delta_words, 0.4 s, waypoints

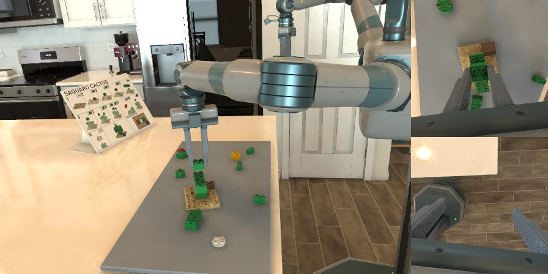R 358 260 1628, 0 100 0, 36 0 93, 128. L -51 416 917, 0 100 1, 99 -1 10, 30. Base. Camera 537, -2 35 94, 100 7 0

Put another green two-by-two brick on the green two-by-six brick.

R right 0 tipaway 0 L left 1 down 7 near 23 ccw 1 close 30 B500500500
